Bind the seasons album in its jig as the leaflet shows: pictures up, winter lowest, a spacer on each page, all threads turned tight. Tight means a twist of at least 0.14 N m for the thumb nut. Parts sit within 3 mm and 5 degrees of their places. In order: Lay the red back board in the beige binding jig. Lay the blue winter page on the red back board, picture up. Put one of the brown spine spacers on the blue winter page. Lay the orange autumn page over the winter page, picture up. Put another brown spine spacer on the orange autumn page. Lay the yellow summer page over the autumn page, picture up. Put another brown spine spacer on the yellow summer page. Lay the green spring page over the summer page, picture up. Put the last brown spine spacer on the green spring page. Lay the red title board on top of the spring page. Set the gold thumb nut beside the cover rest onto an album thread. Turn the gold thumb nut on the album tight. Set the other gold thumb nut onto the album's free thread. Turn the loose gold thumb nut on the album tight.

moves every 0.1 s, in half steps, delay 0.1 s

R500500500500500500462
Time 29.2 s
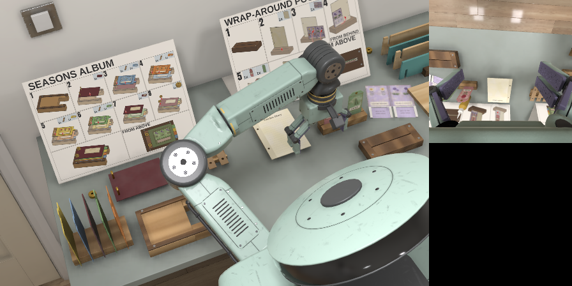C549 R541781493500600500408500461120e467739445

R504494499499502496500
R510486496496506490500
R517474492494512479500
R526458487490518466500
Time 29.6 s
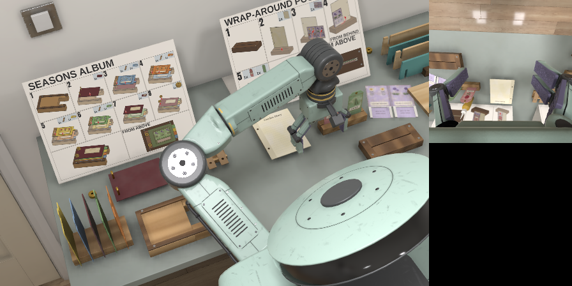C549 R543778492508600497406506465102e466742446

R527442482487524454500
R525430480485528446500
R516424479486530442500
R505420479488532440500
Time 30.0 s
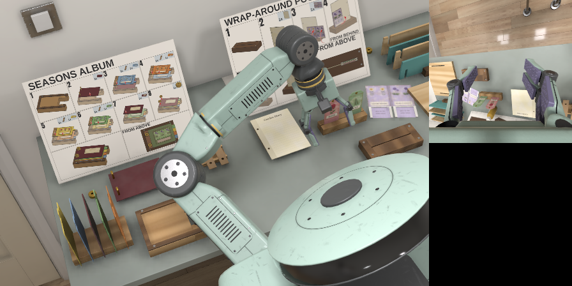C549 R548764488541590484410538481082e463753447

R491416481491532437500
R476418484492530436500
R461420485495530433500e490572504
R448426486498528436500
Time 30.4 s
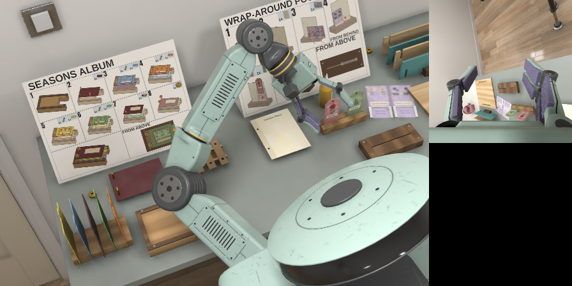C549 R544746485571562467433574496082e461767449

R432430487501526434500
R423438488502524435500
R424438484503526436500
R429432474505530438500
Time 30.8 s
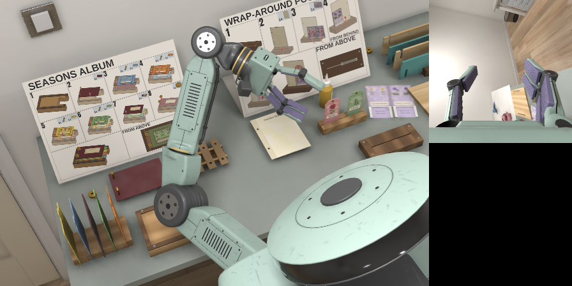C549 R528732482585526454474596506082e461782450

R439424461507534444500e522530518
R449416449509538448500e528510526
R452414443510544449500e534502531
R447418440510550449500
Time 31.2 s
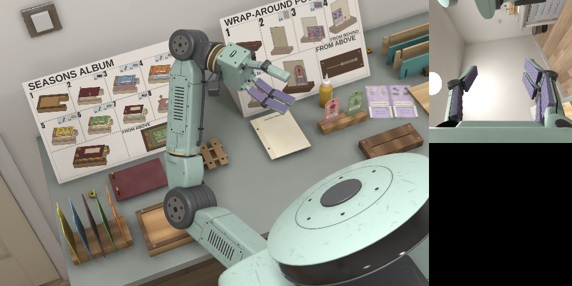C549 R516715472574498433515598514082e466785454

R438434446510552452500
R428450455511552454500
R417470468510552452500
R409486479510554452500e551512531
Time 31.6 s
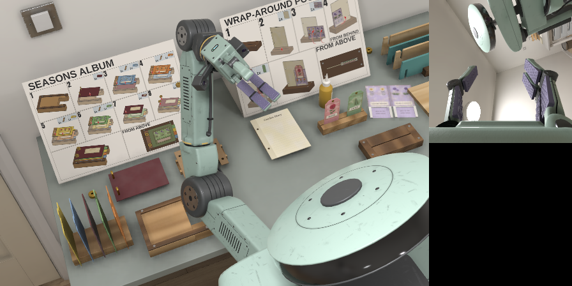C549 R501704462542484411552585509082e476786462

R404508494508554454500e550514530
R405526507510554452500e566524532
R410546524510554452500e591532538
R417564540510554452500e612534540
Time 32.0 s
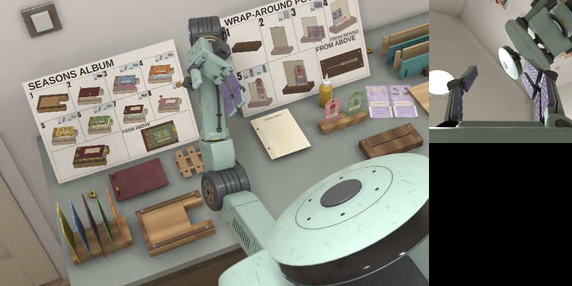C549 R481709464501483401578562490082e490790469

R428578552508552454500e623528538
R435588559508548454500e631520531
R438590553510542455500e617506522
R432588542514536454500e599488514
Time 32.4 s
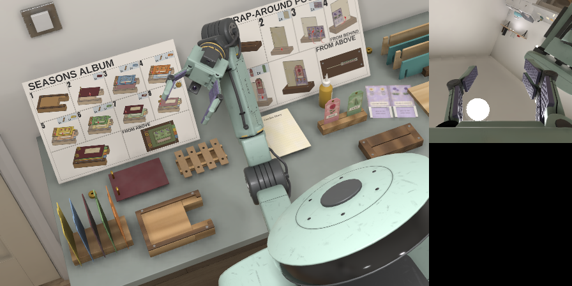C549 R467727475466495406587536466082e514795475

R422582522517528451500e573470511
R409574503520522448500e542454510
R401574491523520446500e517446509
R400574487524518444500e500434508
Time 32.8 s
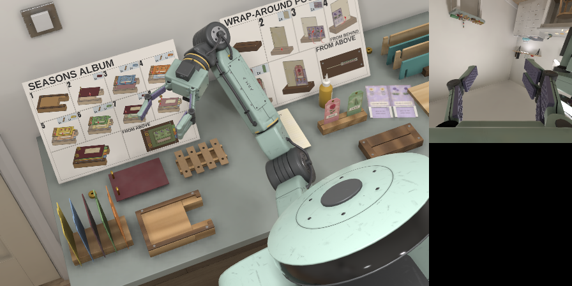C549 R448743476454522414589508454082e523786476

R406578490529518443500e493428504
R412582495531520443500e479432501
R422588502534524443500e482426498
R436588511537526446500e482424495
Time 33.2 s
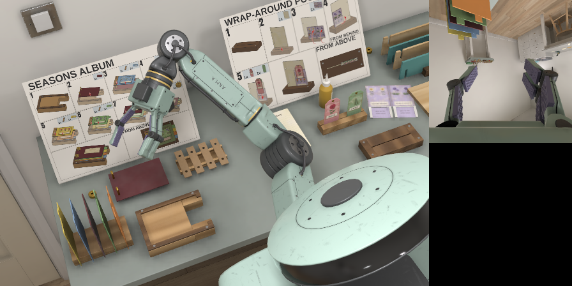C549 R430761475460557428579483442082e519772477

R451582521540526449500e473430492
R461578531544526450500
R473570542547528453500
R482562550549528456500
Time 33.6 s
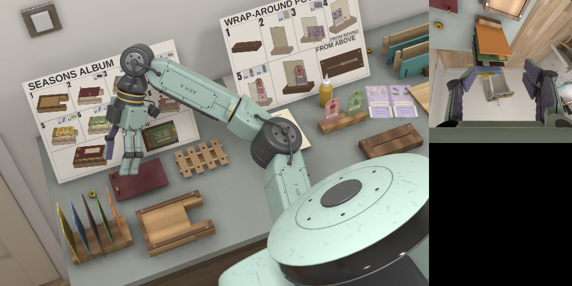C549 R421778482476587456559477422082e513759475

R491550558549528462500
R494546563548526466500
R492550562543522473500
R486556555533516480500
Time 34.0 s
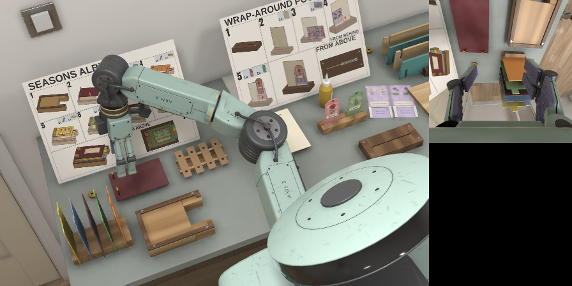C549 R420789494494599489539492408082e505751471

R473568544522510488500
R462582536513506493500
R460586527
R460580521
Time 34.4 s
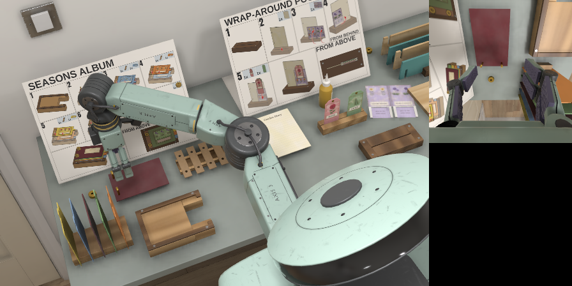C549 R413805502501600499534499406082e496757470

R468562516
R477542511
R487522504
R496508501
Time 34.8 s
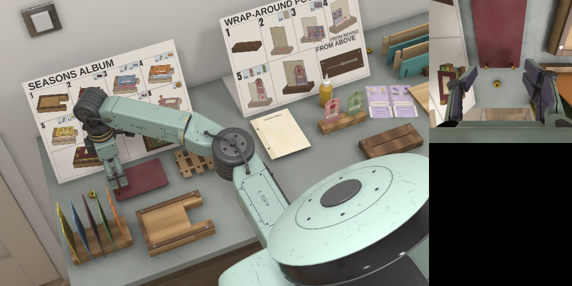C549 R408815505500600499534499406082e491762469

hold
hold
R499502499
R497512500
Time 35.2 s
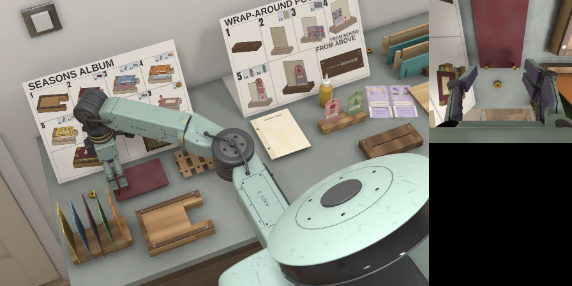C549 R408815505500600500534500406082e491762469

R497526500
R499540499
R500546500
R500536500
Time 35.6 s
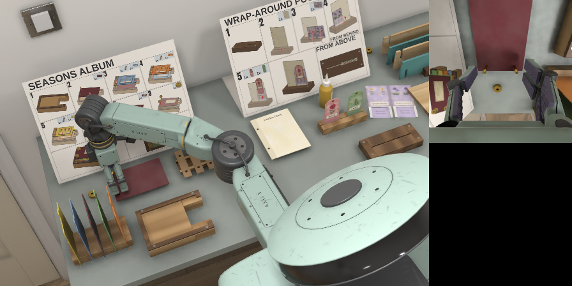C549 R408823505500600500534500406082e491766470

R500524500
hold
hold
R500500500
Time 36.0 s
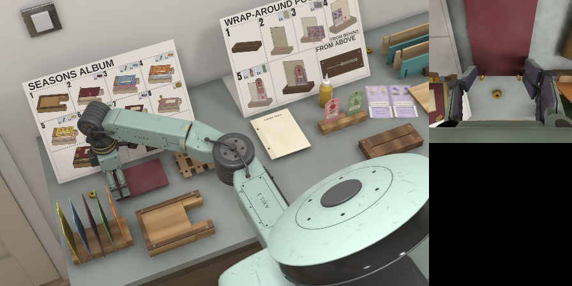C549 R408826505500600500534500406082e491767470

R500500500500498500473
hold
R500500500500500500500
hold
hold
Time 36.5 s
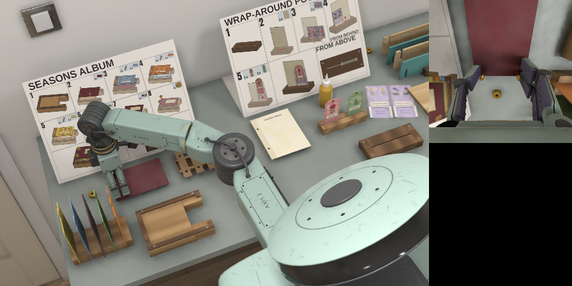C549 R408826505500600500534500406066e491767470

hold
hold
hold
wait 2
R503486497
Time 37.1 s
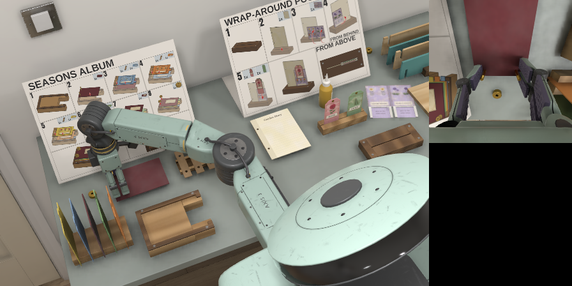C549 R408826505500600500534500406065e491767470

R509470489
R525456468
R540454446
R552464427
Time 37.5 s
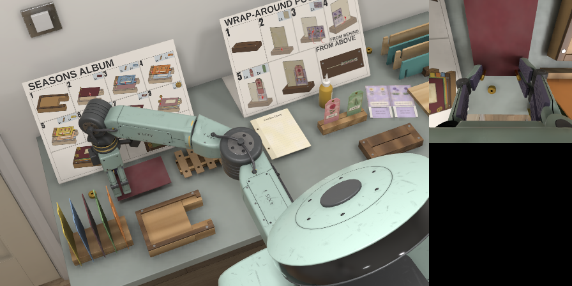C549 R413818498500600501534501406065e499762472

R561476415e580488518
R565490409
R565498409
R562504414
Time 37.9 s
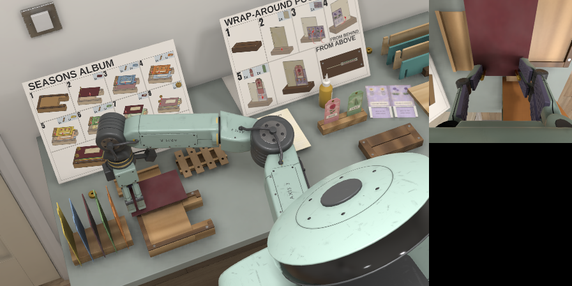C549 R425815480499600501534501406065e516760475

R558506421
R540508443
R525510463
R512506483
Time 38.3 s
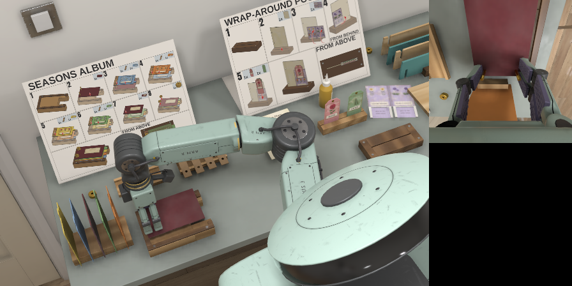C549 R435817467500600500535500406065e525759476

hold
hold
hold
R499504499
R499508499
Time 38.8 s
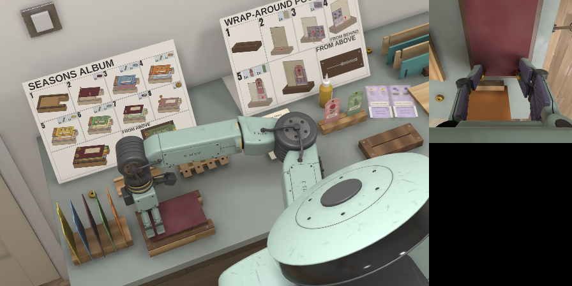C549 R435817467500600500534500406065e525759476

R499512499
R499514499
R500514500
R500510500
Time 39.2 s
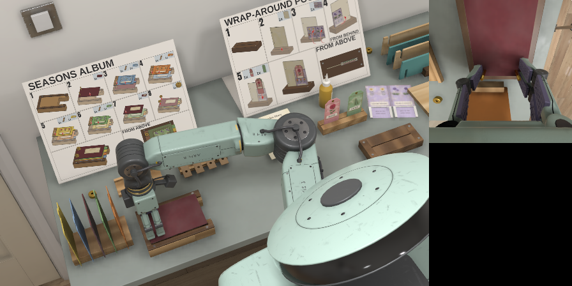C549 R435820466500600500534500406065e525760476

R500506500
R500504500
hold
R500502500
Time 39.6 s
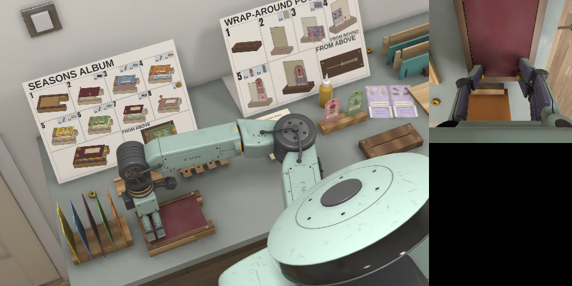C549 R435821466500600500534500406065e525761476

hold
hold
R500500500500500500513
hold
hold
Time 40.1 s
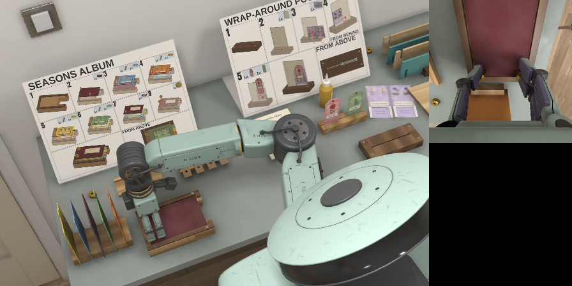C549 R435821466500600500534500406066e525761476

hold
hold
hold
R500496500
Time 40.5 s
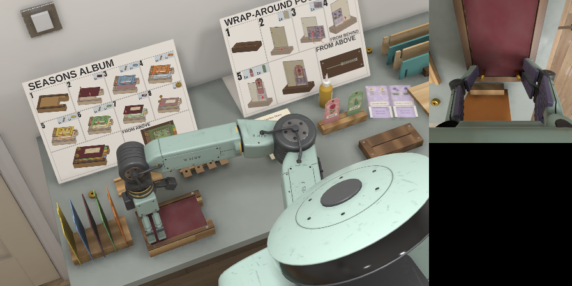C549 R435821466500600500534500406078e525761476

R500480500
R500462500500498500500
R497442500501494499500
R494428497503488497460
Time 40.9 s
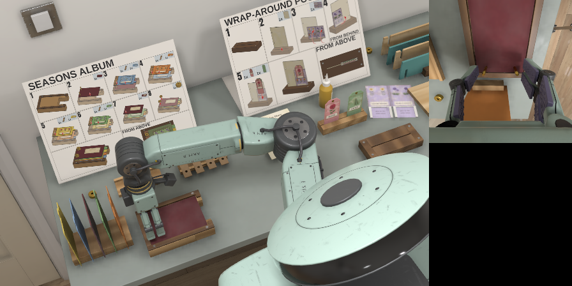C549 R435814466500600500536500407078e525757475

R493430496507478496460e480466491
R490440493510468496460
R489446494511464495460
R487448493511464495460
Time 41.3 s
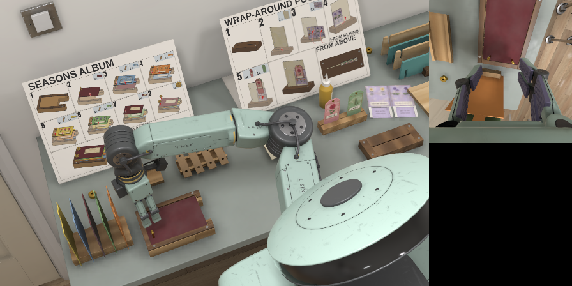C549 R433800465503600507554504416058e520750473

R486448491511464495460
R486454491510466493467
R478462488510466493500
R471474484511464495500
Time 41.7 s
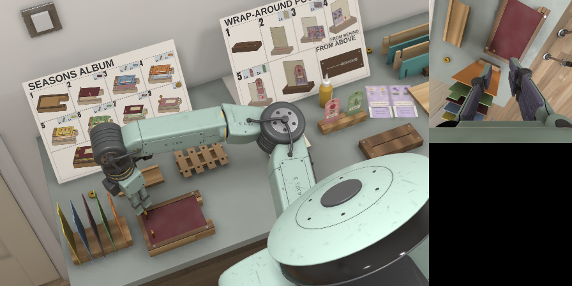C549 R430790463504599515574507433022e515744471

R467484479511464495500
R465488478511464495500
R464488479510466496500
R462488478510464496500
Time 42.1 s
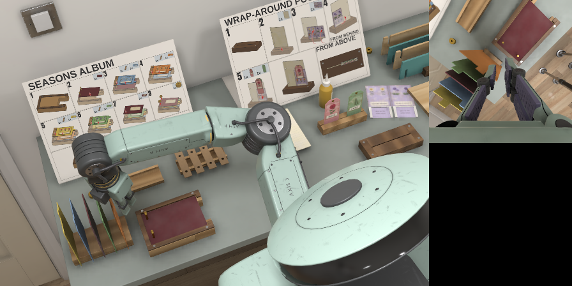C549 R422787459503597524589509456016e507741468

R462490478511464495500
R464490476513464496500e464496488
R463490475511464498500
R461492476510466496500
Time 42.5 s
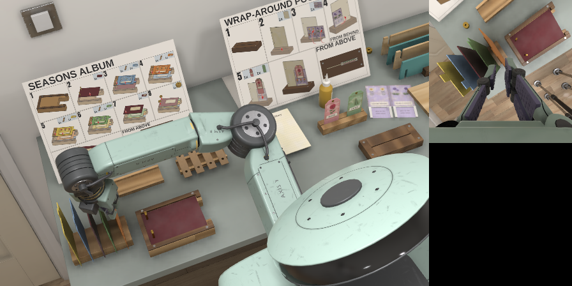C549 R414785454498595532598508481016e499740465

R462498478511466495500
R462502478511464495500
R464506476510464496500
R464508476510466496500
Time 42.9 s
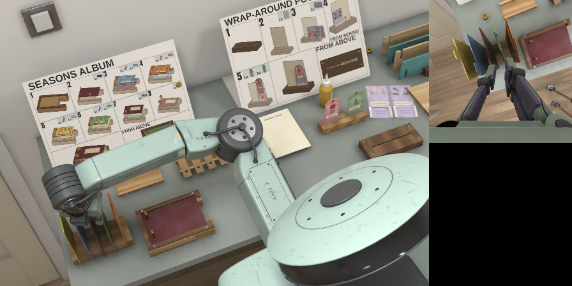C549 R406785449493592538600504507016e493739462

R462508478510466496500
R465508478510466496500
R472506482509472497500
R481504488506482497500
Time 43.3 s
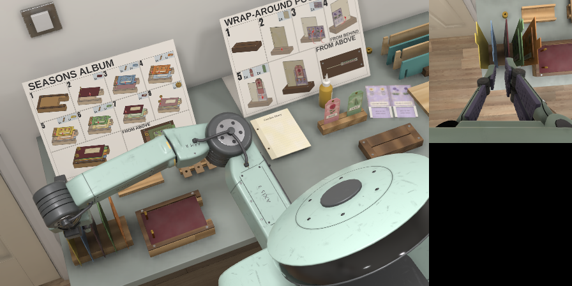C549 R399787445487590542595500530016e488739460

R489502494503490500500
hold
R500500500500500500500
hold
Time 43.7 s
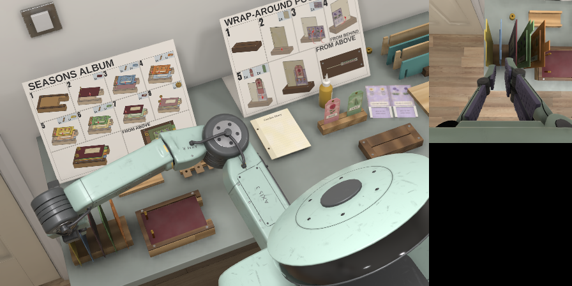C549 R398787444485589543594499535016e487739460

hold
R500510506
R498520510
R495532515
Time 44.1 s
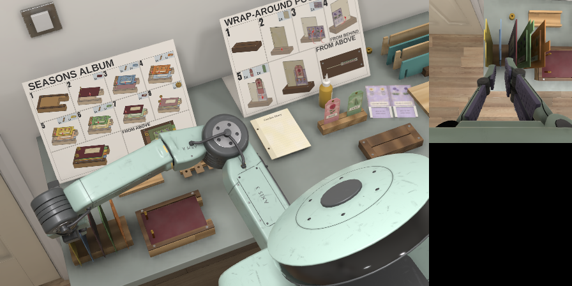C549 R398789445485589543594499534016e487740460

R494538520
R495532515
R495520510
R498510504
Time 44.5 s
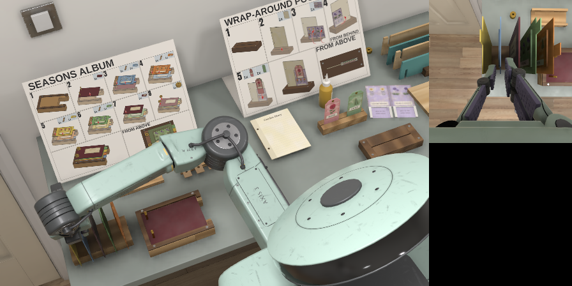C549 R396795448485589543594499534016e487743461

hold
hold
R500498500500500500484
hold
hold
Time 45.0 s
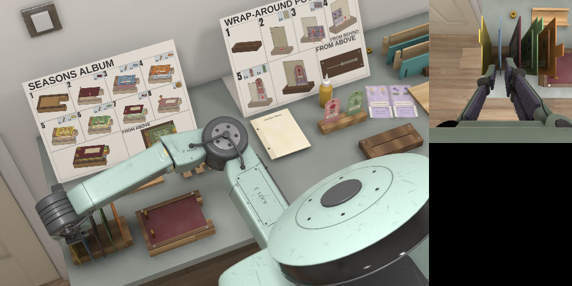C549 R396796448485589543594499534014e487743462

hold
hold
hold
hold
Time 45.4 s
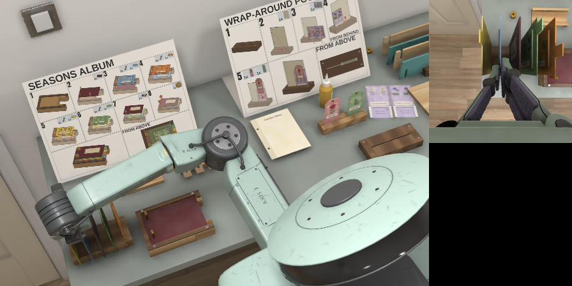C549 R396796448485589543594499534002e487743462

hold
R500488500
R501472501499500501500
R505444506498500507500
R511424509497500511500
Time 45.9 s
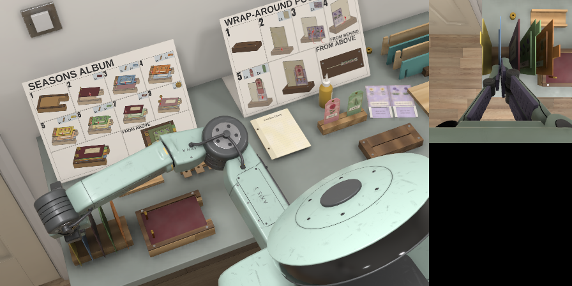C549 R397792448485589542594500534002e488741461

R517408515494500517500
R522404520492500521500e559482516
R529408522491498525500e561508527
R533422521489500527500e558530533
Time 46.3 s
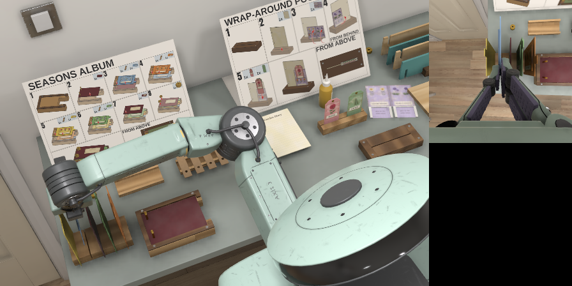C549 R401772452472588538593514534002e500738465

R540444522489500529500e571536535
R546462523489500532500e585540535
R552472523488500534500
R555478520486500535500
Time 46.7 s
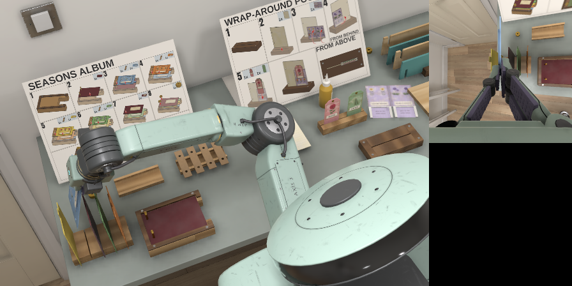C549 R410761456453582532587537532002e517746472

R562488522486500532500e611554519
R571496523488500531500
R584508525488500528500
R593520525491500525500
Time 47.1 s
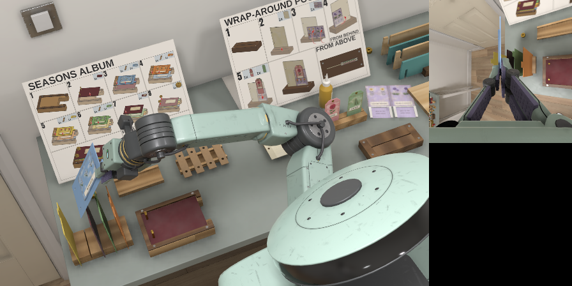C549 R424759461434571525575560528002e541761474

R597526527491500522500
R598530526489500524500
R590542522488500525500
R577556518489500527500e581652437
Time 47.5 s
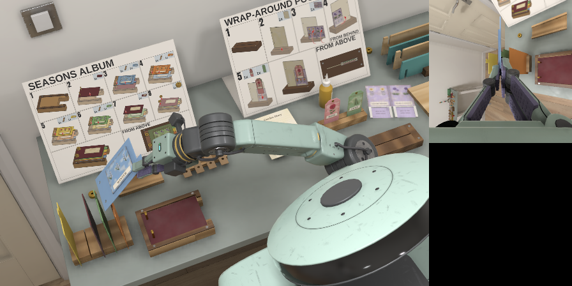C549 R444764466422560520563574523002e564786468

R569574512488498528500e562674417
R559584505488498528500
R554590502489500529500
R551594502489500529500
